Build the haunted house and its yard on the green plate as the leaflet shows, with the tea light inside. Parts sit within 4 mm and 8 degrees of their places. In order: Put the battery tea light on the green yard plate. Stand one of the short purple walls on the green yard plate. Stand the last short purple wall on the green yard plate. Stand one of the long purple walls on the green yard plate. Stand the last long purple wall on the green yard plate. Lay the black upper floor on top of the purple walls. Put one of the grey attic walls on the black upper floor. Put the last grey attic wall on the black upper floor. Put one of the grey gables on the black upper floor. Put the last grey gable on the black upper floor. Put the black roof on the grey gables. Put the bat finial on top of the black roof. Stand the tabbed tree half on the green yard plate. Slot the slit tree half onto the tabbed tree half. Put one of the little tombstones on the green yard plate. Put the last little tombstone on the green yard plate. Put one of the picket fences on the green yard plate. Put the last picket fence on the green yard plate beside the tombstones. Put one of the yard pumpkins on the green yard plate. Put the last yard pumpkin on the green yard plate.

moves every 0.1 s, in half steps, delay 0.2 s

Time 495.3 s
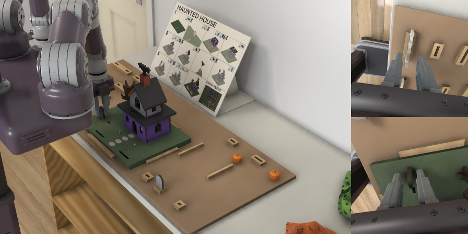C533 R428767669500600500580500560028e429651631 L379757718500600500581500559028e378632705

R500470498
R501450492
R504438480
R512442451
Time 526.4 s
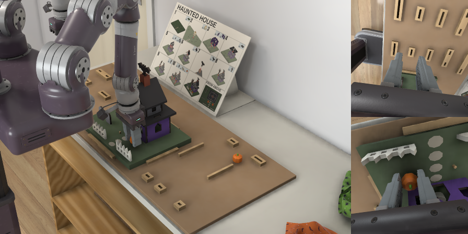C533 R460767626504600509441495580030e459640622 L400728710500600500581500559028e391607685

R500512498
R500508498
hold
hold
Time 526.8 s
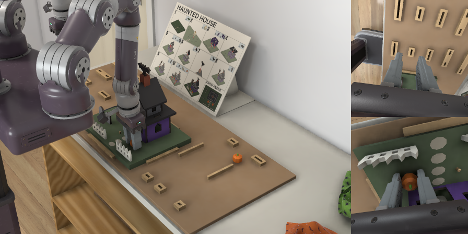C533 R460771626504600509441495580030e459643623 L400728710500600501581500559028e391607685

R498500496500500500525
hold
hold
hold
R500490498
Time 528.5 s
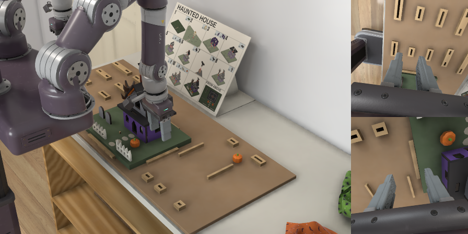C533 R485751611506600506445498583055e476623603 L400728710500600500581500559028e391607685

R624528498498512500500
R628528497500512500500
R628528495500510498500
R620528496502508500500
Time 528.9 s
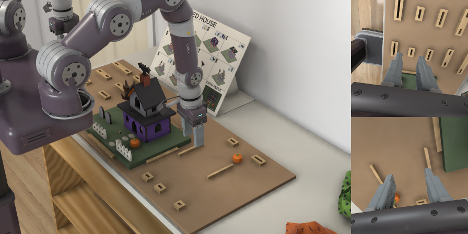C533 R510756611505600504452499588055e488632596 L400728710500600501581500559028e391607685

R612526495506508501500
R588520497508506503500
R558512497508504501500
R530504497
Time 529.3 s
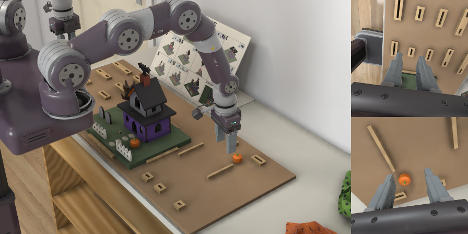C533 R534762611504600507457496590055e497645590 L400728710500600501581500559028e391607685

hold
R502500500
hold
hold
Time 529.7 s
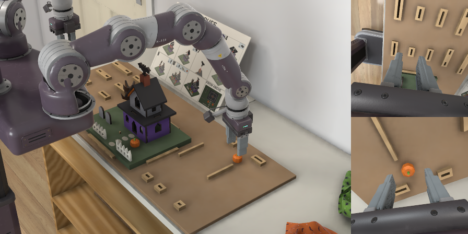C533 R540763611503600509458493590055e500650587 L400728710500600501581500559028e391606685

R500508498
R500520498
R500538498
R500550498
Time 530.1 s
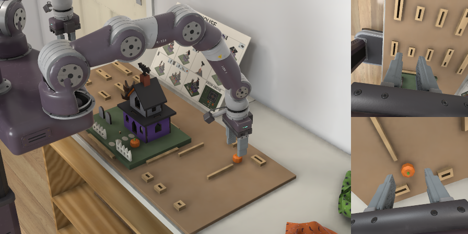C533 R540765611503600509458493590055e500651587 L400728710500600501581500559028e391607685

R498544498
R498530498
R498514498
hold
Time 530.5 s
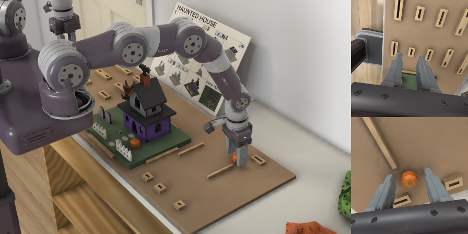C533 R540774611503600509458493590055e501660587 L400728710500600501581500559028e391607685

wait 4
R498498498
hold
hold
hold
R498498498500500500471
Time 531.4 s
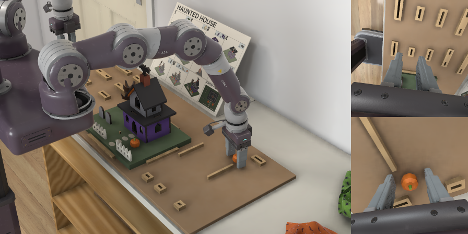C533 R540775611503599509458493590055e501661587 L400728710500600501581500559028e391607685

hold
hold
R500498498500500500493
R500490498
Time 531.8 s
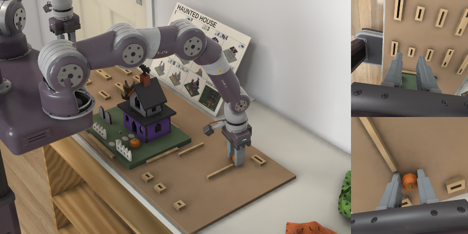C533 R540775611503600509458493591031e501661587 L400728710500600501581500559028e391607685

R500474498
R490458497498500500500
R473450494496500498500
R445452493494498497500
R407456490492496497500
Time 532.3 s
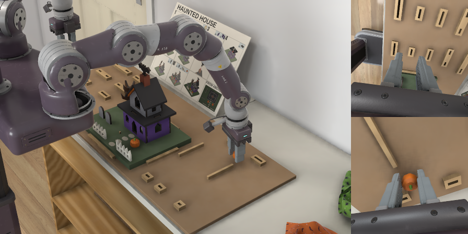C533 R539771611504600509458493591030e501657587 L400728710500600501581500559028e391607685

R379466488494490497500
R367478489496480500500
R363486491498476502500e463456537 Le502504500
R363488497500476502500e461466543 Le502502498
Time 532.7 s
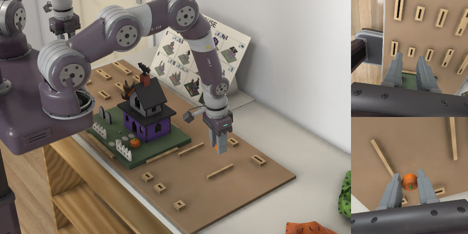C533 R523762609507600504455499589030e495641592 L400728710500600501581500559028e391607685

R362488506502482502500e448474553
R363486518e435480560
R364486528504496502500e423486565
R367486537504498504500e411490568
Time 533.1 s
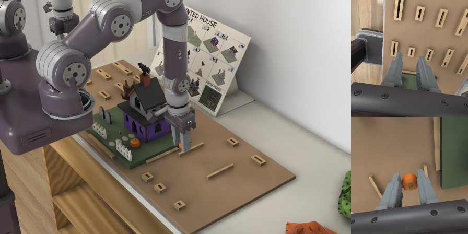C533 R495759608506600505442500581030e486633600 L400728710500600501581500559028e391607685

R374490549506498505500e399492569
R379492562e389496564
R392502579504500506500e390502557 L500498498
R412512598504500506500e404512548
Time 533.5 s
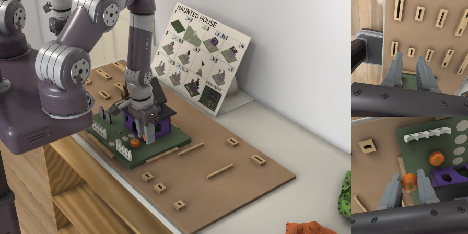C533 R468757616506600507441498580030e467630614 L400728710500600501581500559028e391607685

R434524602e429526540
R456534594502498504500
R474538568
R487538535502500502500
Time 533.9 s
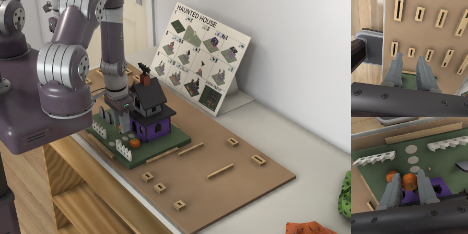C533 R449759634503600508441495580030e447632625 L400728711500600501581500559028e391607685

R495528510
hold
hold
hold
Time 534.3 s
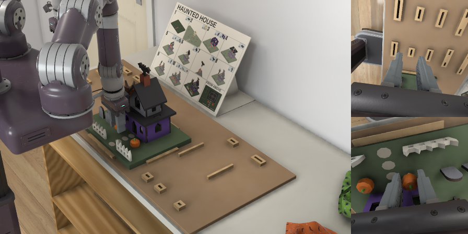C533 R446766644502600509441494580030e443640629 L400728711500600501581500559028e391607685

R500504498
R502508498
R502510498
R500510498
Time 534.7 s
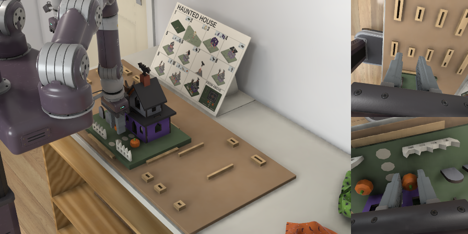C533 R445767644502600509440494580030e443641629 L400728711500600500581500559028e391607685

R500512498
R500512498
R500508498
hold
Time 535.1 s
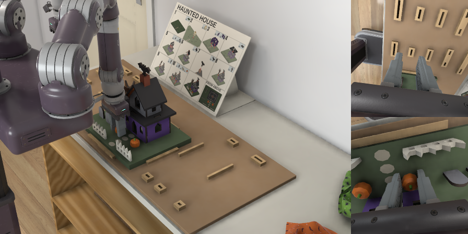C533 R446770644502600509440494580030e444643629 L400728711500600501581500559028e391607685

R500500496500500500504
hold
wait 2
R500500498500500500515
hold
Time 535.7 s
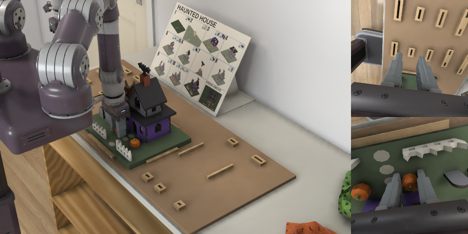C533 R446771644502600509440494580031e444644629 L400728711500600500581500559028e391607685

hold
hold
R498488496
R500472496
R501450492500498500500
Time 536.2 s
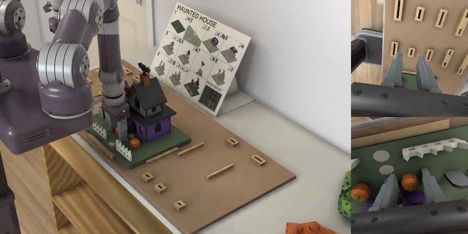C533 R446771644502600509440494580046e444644630 L400728711500600500581500559028e391607685

R502428480498492500500
R508422451498482498500
R515432414496470496500
R529446387492460497500
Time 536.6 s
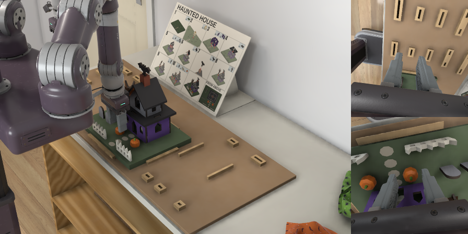C533 R446761642502600509439494579046e444635627 L400728711500600500581500559028e391607685

R546450380490454499500
R560452383490450499500
R569452386492448499500
R573452389492448499500
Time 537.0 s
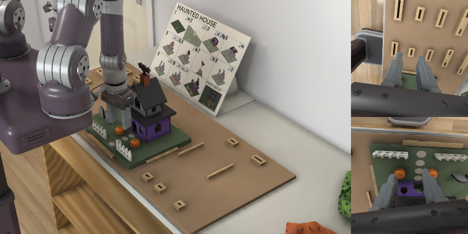C533 R452749622501600506420498560046e451622618 L400728711500600500581500559028e391607685

R575452391492452499500
R570456402494462499500
R561464419496472500500e541466410
R541476444498482500500e521478436
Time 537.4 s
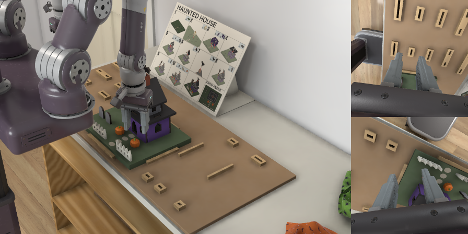C533 R467739600500600502404500529046e468612600 L400728711500600500581500559028e391607685

R520488472
R505494492498498498500
hold
hold
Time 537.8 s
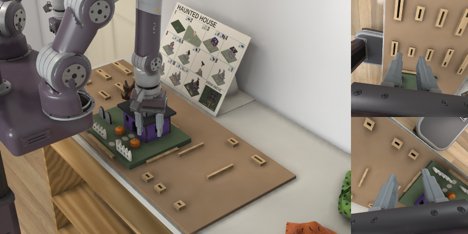C533 R476734588499600501401499515046e474607586 L400728710500600501581500559028e391607685

hold
hold
hold
hold
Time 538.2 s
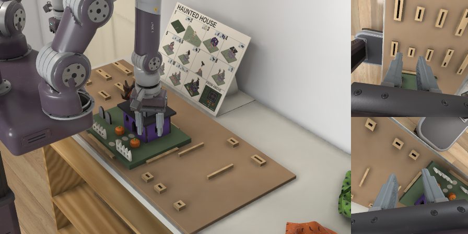C533 R476734589500600500401500515046e473607586 L400728711500600500581500559028e391607685

hold
hold
hold
hold
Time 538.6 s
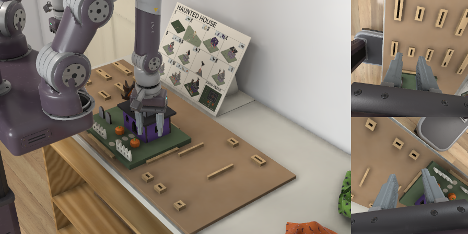C533 R476734589500600500401500515046e473607586 L400728710500600501581500559028e391607685

hold
hold
hold
hold
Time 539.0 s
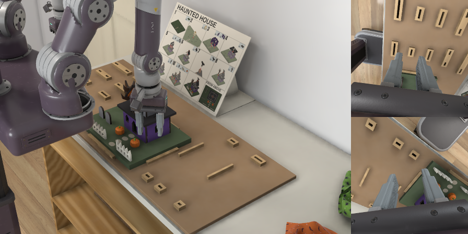C533 R476734589500600500401500515046e473607586 L400728710500600501581500559028e391607685

done
